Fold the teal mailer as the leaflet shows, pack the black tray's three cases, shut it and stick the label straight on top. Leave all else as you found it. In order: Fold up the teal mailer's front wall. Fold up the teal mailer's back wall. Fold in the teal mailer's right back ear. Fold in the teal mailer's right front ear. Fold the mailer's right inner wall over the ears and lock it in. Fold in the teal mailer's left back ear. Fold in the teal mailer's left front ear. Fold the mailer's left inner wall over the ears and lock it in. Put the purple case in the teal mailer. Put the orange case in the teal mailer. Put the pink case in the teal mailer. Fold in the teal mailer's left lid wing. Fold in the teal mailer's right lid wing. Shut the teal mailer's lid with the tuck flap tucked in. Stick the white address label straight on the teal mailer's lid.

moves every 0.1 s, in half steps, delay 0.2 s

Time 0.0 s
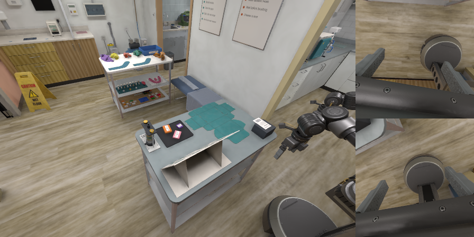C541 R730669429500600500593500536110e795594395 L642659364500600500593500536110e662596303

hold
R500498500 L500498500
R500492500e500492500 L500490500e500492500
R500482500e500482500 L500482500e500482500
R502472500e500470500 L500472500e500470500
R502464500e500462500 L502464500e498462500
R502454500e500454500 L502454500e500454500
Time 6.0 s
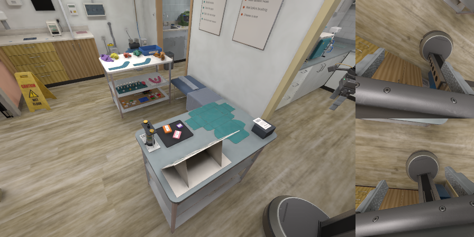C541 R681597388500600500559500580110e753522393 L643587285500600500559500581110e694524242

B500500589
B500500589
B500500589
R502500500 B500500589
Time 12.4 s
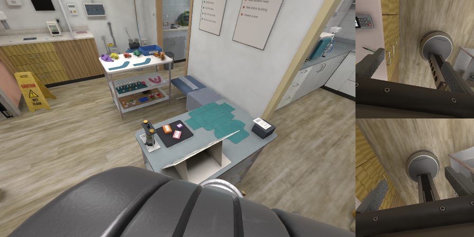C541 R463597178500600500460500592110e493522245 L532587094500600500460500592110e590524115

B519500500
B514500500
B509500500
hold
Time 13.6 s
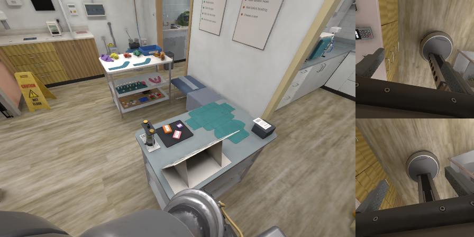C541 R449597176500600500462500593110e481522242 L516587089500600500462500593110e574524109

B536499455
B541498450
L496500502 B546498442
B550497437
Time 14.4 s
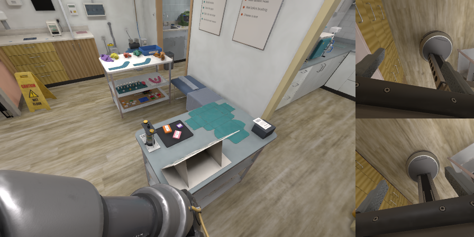C541 R409597198500600500489500599110e458522253 L450587096500600500489500599110e513524100

B567495418
B568495417
R500500504 B569494413
B570494413
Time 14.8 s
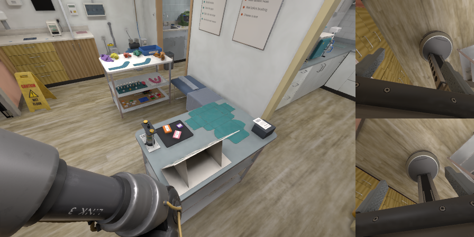C541 R378597228500600500515500599110e438522270 L390587119500600500515500599110e446524108

L500498506 B570494414
B570494415
B569494415
B566494420
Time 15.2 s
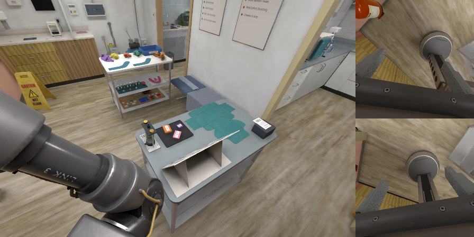C541 R356597265500600500540500592110e425522290 L341587156500600500540500592110e391524132

B564495422
B561495426
B558495429
B554495433
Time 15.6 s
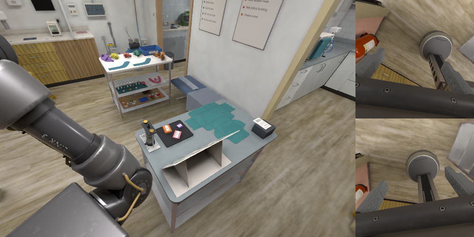C541 R344597303500600500560500580110e418522311 L304587202500600500560500580110e348524164

B550496439
B545497447
L504498496 B540497453
R504498494 B535497459
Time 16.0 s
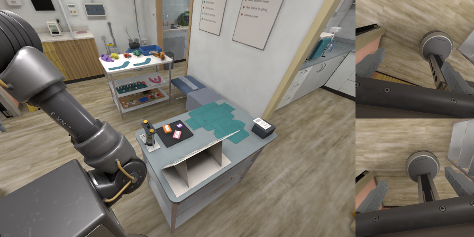C541 R342598336500600500575500566110e416522328 L282587245500600500575500566110e320524198

B530498466
L504498496 B524498476
B517499483
R500498494 L502500492 B511499490
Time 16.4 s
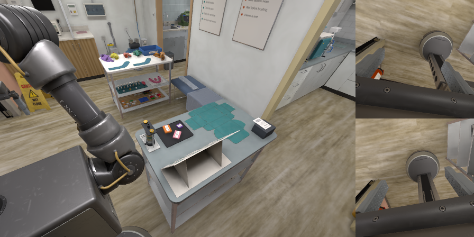C541 R345597357500600500583500556110e416522339 L274587273500600500583500556110e306524220

B505499495
B504499498
R502498496 L502498496 B510499498
B519499499
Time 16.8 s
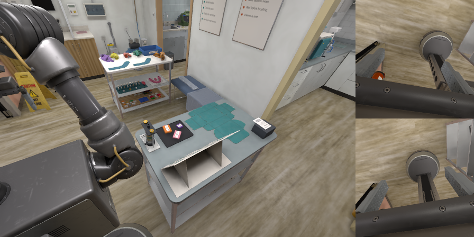C541 R345598362500600500584500554110e416522341 L272587280500600500584500554110e303524224

B528499503
B537500508
B545500510
B551500510
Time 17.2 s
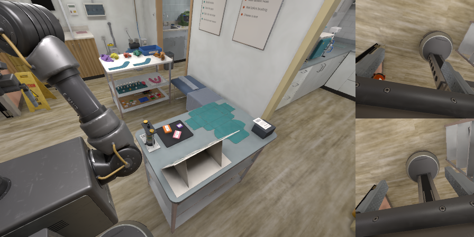C541 R342597370500600500585500552110e411522350 L268587289500600500585500553110e297524236

B557501510
B562501511
B568502509
B571502507
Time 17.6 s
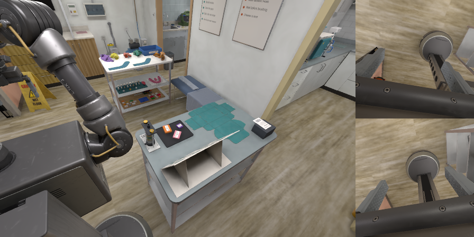C541 R330597388500600500585500553110e398522370 L256587307500600500585500553110e285524254

B573502506
B574502504
B573502503
B572502502
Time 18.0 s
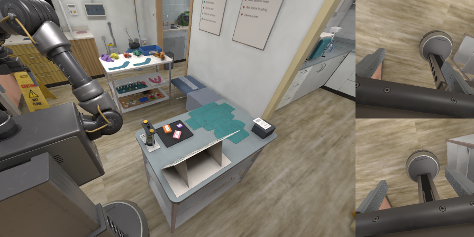C541 R312597413500600500584500554110e381522395 L240587331500600500584500554110e269524278

B569502500
B566501499
B562501498
B555501499
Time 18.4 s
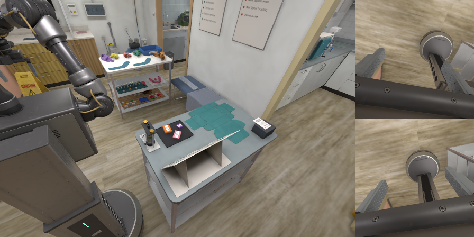C541 R295597437500600500584500555110e365522420 L223587354500600500583500555110e254524302

B549501499
B541501498
B533501498
B525501498
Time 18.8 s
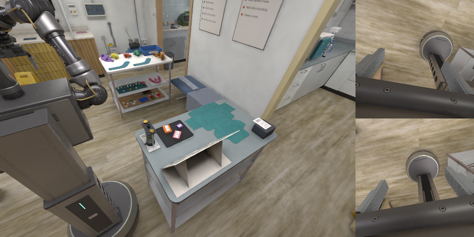C541 R284598454500600500583500555110e355522434 L212587372500600500583500555110e245524316

B516501498
hold
B504501497
B507501493
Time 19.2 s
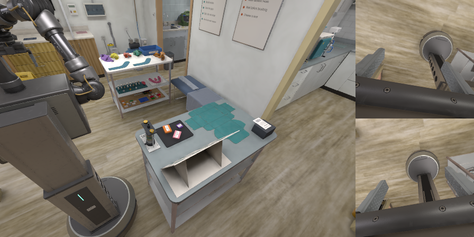C541 R278598464500600500584500555110e349522444 L206587382500600500584500555110e238524326

B513501485
B519501476
B526500467
L498502510 B532500458
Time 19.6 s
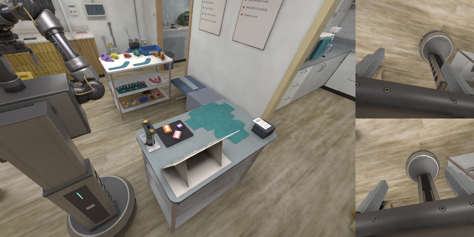C541 R279597465500600500585500553110e349522446 L205587384500600501585500553110e236524330

R502502506 B536499450
B541498444
L502498502 B547498438
R502500504 B551497434
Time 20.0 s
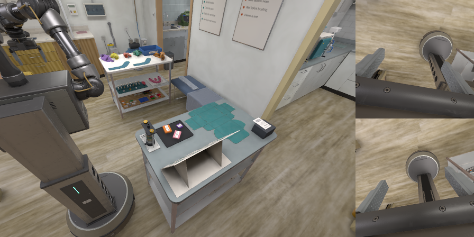C541 R282597486500600500590500543110e351522459 L200587414500600500590500543110e223524360

L500500508 B555496429
B559495423
B563495422
R506500502 B565494419
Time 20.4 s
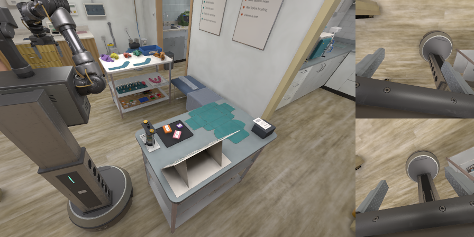C541 R294597515500600500597500526110e357522476 L200587459500600500597500526110e212524404

L504498502 B568494417
B570493415
B572493415
B573493414
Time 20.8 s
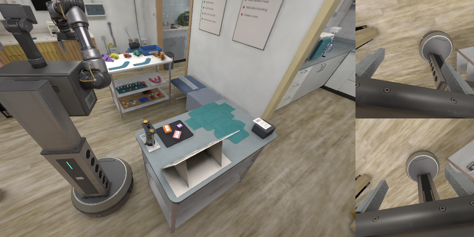C541 R317597547500600500600500502110e369522496 L212587516500600500600500503110e211524460

L506498500 B575493415
L506498498 B575493413
B574493414
B572493416
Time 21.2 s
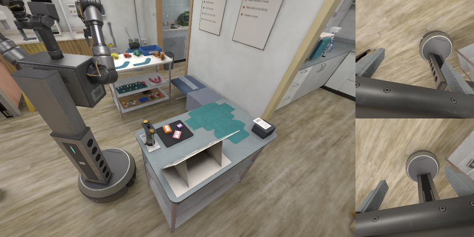C541 R349597577500600500597500477110e387522513 L240587573500600500597500477110e225524519

R504498496 B572494417
B570494419
B567494422
B565494424
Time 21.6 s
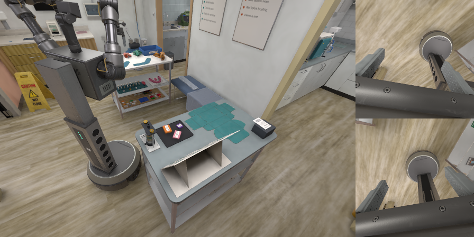C541 R387597597500600500588500453110e407522526 L280587620500600500589500453110e252524571

L502498496 B561495430
B558495434
R498498496 B553496439
L496498494 B549496444
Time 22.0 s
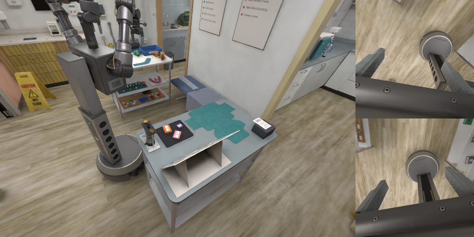C541 R421597605500600500577500437110e423522531 L321587650500600500577500437110e277524602

B544497451
B540497457
B535498464
B529498471
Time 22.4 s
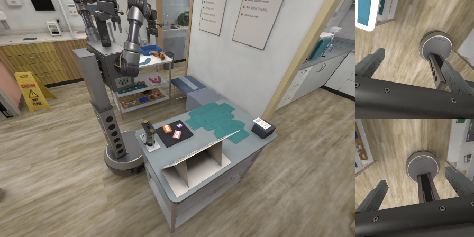C541 R454597606500600500563500423110e443522533 L365587670500600500563500423110e316524634

L496498496 B524499479
R494498498 B518499485
L492498498 B512499491
R494498500 B506499495
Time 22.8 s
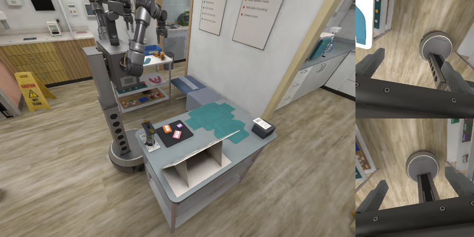C541 R471597605500600500556500417110e452522534 L388587677500600500556500417110e333524645

hold
hold
hold
hold
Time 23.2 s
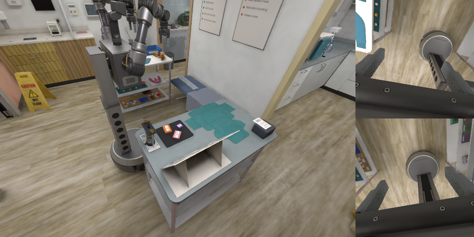C541 R473597606500600500555500416110e453522535 L390587678500600500555500417110e335524646

hold
L502500500
hold
hold
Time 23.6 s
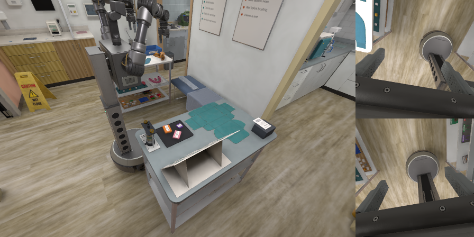C541 R473597605500600500555500416110e453522534 L390587678500600500555500416110e335524646

B500500500
B502500500
B508500500
B516500501
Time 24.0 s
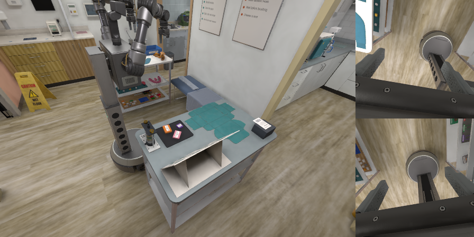C541 R473597605500600500555500416110e453522534 L390587678500600500555500416110e336524646

B524500505
B531501508
B539501509
B545501508
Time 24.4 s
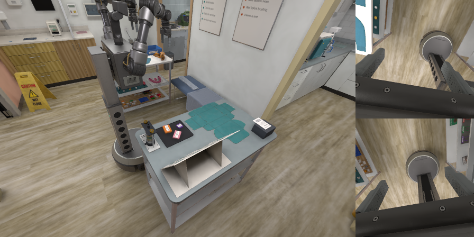C541 R478597606500600500553500415110e458522536 L397587680500600500553500416110e342524649

B552501507
B558501507
B562502506
B566502505
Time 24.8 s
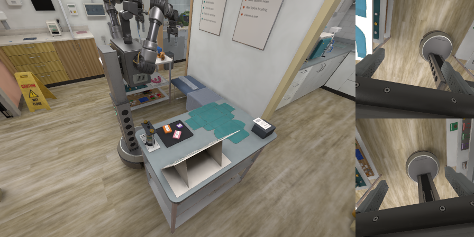C541 R496597619500600500554500416110e478522550 L414587692500600500554500416110e361524662

B569502503
B573502501
B574502501
B575501499
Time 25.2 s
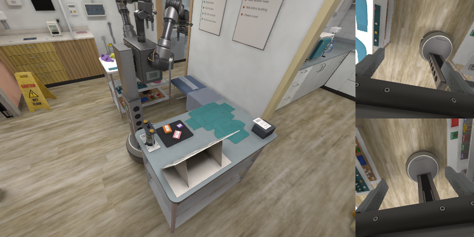C541 R519597636500600500555500417110e502522567 L436587707500600500555500417110e384524677

B575501498
B573501499
B571501500
B568501498
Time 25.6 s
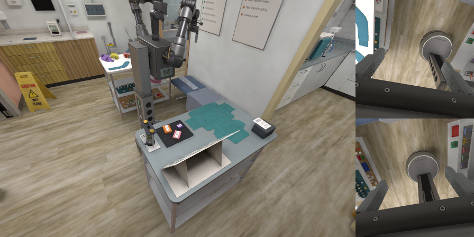C541 R541597651500600500555500417110e522522580 L459587723500600500555500417110e403524690

B565501498
B561501499
B555501499
B549500498
